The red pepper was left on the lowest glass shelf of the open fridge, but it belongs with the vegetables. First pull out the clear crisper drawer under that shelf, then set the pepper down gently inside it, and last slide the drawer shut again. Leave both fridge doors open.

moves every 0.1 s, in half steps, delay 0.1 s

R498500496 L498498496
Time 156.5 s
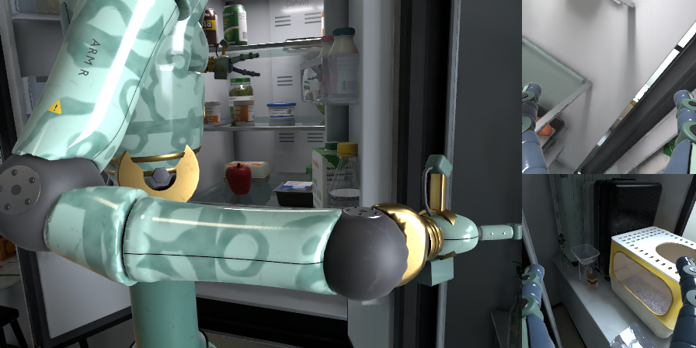C512 R552534342584507554554488417083t500451596i500549597e455520330 L498486506600508496499460408083t500550596i500451597e468427483

hold
R498506496e501510508 Le500500496
R498512498e501520512 L498496496e501502492
R498518498e501526510 Le501504488
R500524498e501528508 Le500506486
R500530496e503534508 Le500508484
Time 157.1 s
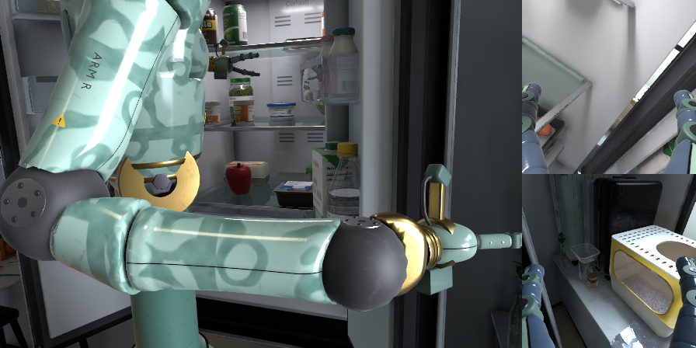C512 R552536342584507554554488417083t500450596i500549597e455524331 L498486506600508496499460408083t500550596i500451597e468427482

R498534496e501538508 Le500510480
R498536496e501542506 Le500512478
R498538498e501544506 Le499514476
R498542498e501544506 Le499514474
R498542496e501544506 Le497516474
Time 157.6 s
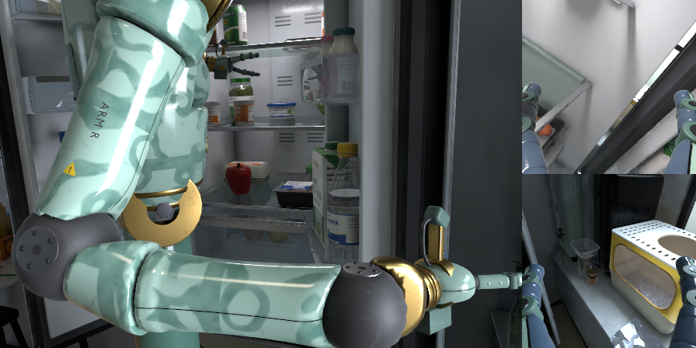C512 R552546342584507554554488417083t500450596i500549597e455534333 L498486506600508496499460408083t500550596i500451597e468430476

R498540496e501544506 Le497516474
R498538498e500542504 L498498498e497518476
R500536498e500540504 Le498518478
R500532498e502536504 Le498516480
R498528496e500530504 Le498514484
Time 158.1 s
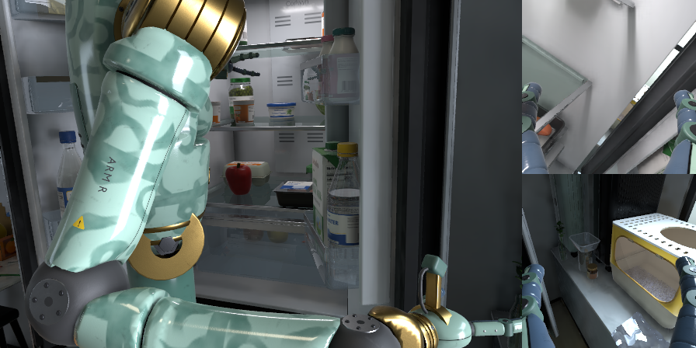C512 R552557342584507554554488417083t500450596i500549597e455546335 L498486506600508496499460408083t500550596i500451597e468435470

R498522496e500524504 L498500496e499512488
R498516498e500518504 Le499510492
R498510498e500512504
R498504498
hold
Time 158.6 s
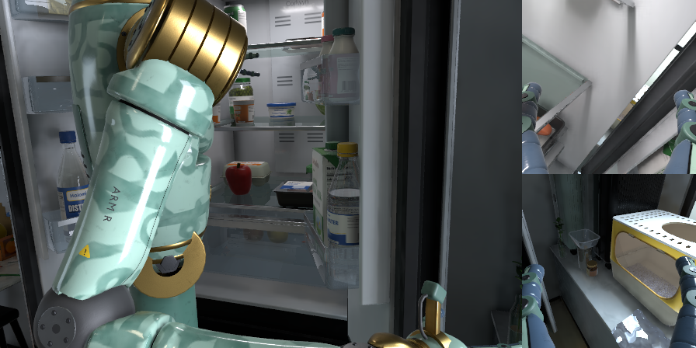C512 R552562342584507554554488417083t500450596i500549597e456552336 L497486506600508496499460408083t500550596i500451597e467438466

hold
L488510497507502507500t500499500i500502500
L475522497514504519500t500495500i500505500
L461532496521506530500t500495500i500505500
L451538495524510540500t500495500i500504500
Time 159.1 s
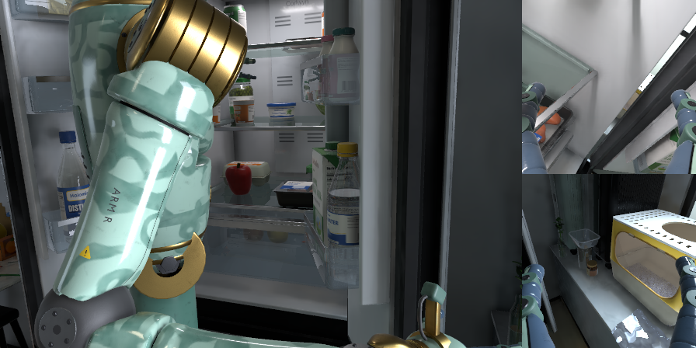C512 R552562342584507554554488417083t500450596i500549597e456552336 L494490506598517495501466406081t500546597i500454597e468438466

L441538492523514548500t500492502i500513502
L435534491522516552500t500499500i500501500
L431526491518516556500t500492501i500514501
L429518492512516559500t500503499i500495499
L431506491504514560500
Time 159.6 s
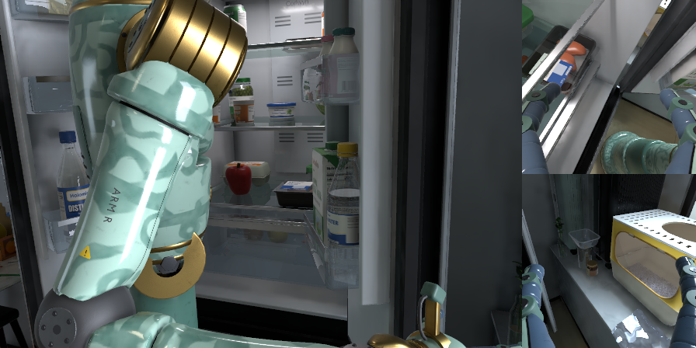C512 R552562342584507554554488417083t500450596i500549597e456552336 L477499505579561490499485401062t500538598i500465598e475441466

L433496493498510559500
L439488493494502559500e531514489
L445480494490494559500e535516488
L451474493488486558500e537522490
L457470493488478558500
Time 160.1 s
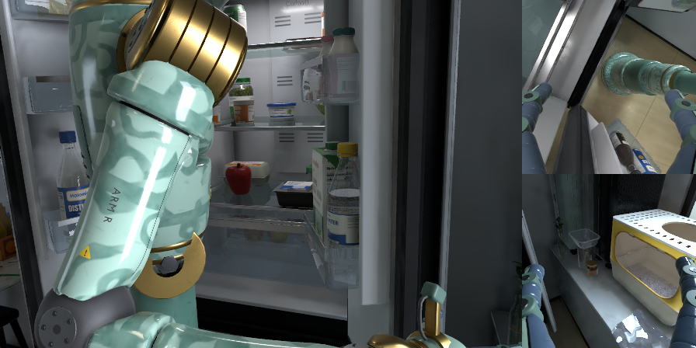C512 R552562342584507554554488417083t500450596i500549597e456552336 L461497503535592484505481402075t500543597i500457597e484445463

L463468494492472553500
L471468493493468551500
L475468493497462549500
L479468492499458546500
L483470492503456542500
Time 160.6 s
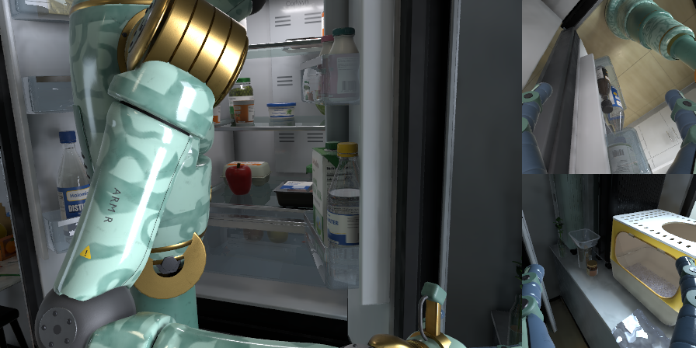C512 R552562342584507554554488417083t500450596i500549597e456552336 L452489502493598482543487411075t500543597i500457597e494454462

L485472494506456540500
L487474491510456539500e520532500
L491476489512454539500
L493478489516452536500
L495478490520452534500
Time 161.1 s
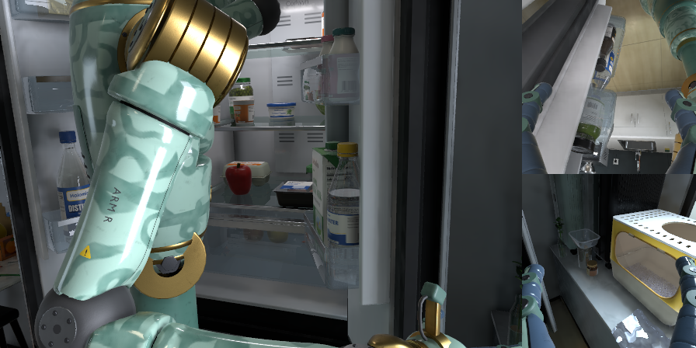C512 R552562342584507554554488417083t500450596i500549597e456552336 L449482500465592481576515437075t500543597i500457597e500463463

L495480490522454532500
L497482488524454532500
L497486486526454531500
L498488486530456531500
L500488486531458529500e510538499
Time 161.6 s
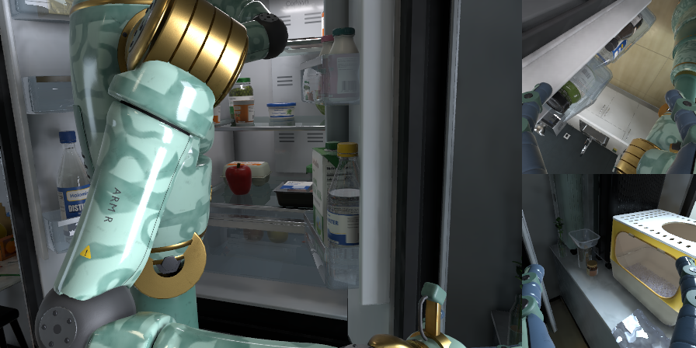C512 R552562342584507554554488417083t500450596i500549597e456552336 L448478498447583481585550480075t500543597i500457597e503475465

L502488484533458529500
L502492484535458528500
L502494486539460526500
L504496485541464526500
L504498483541466526500
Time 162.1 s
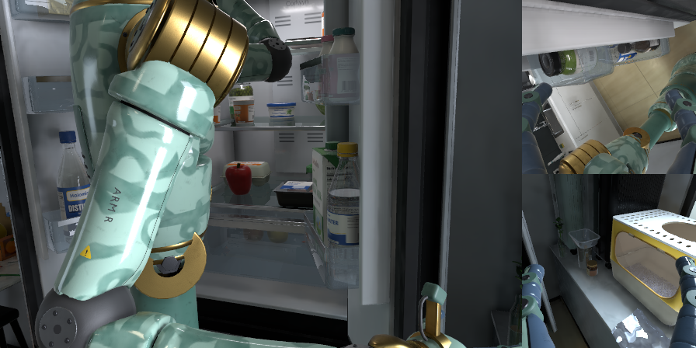C512 R552562342584507554554488417083t500450596i500549597e456552336 L449475494433573485567568531075t500543597i500457597e505486465

L506500483545466525500
L508502483547468525500
L508504483549472525500e497554492
L510506485551476525500e497556488
L512510485553482524500
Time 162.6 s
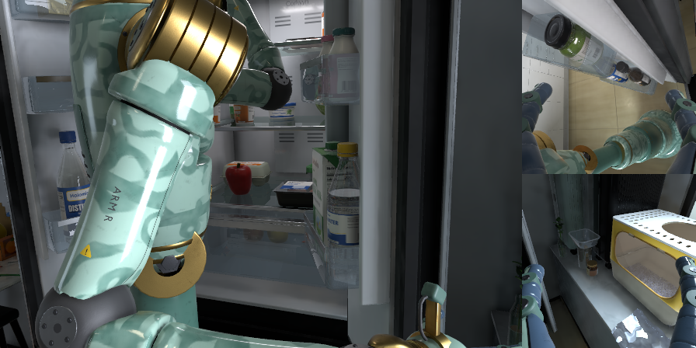C512 R552562342584507554554488417083t500450596i500549597e456551336 L452476490421561493537556574075t500543597i500457597e504501465

L513512487553486524500e496560478
L513516487555490522500e500558466
L515520488557496522500e492566465
L517522490557504524500
L519526492553512524500
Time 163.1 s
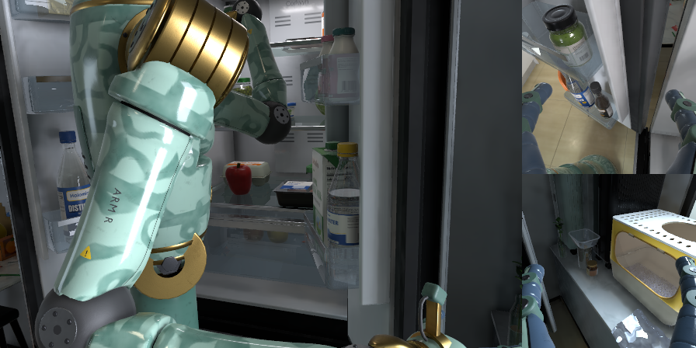C512 R552562342584507554554488417083t500450596i500549597e456552336 L456480488409541513521518596075t500543597i500457597e503517458

L522532496549522523500
L524536497545532523500
L530540501537540526500
L535544504527546527500
L539548506515550529500
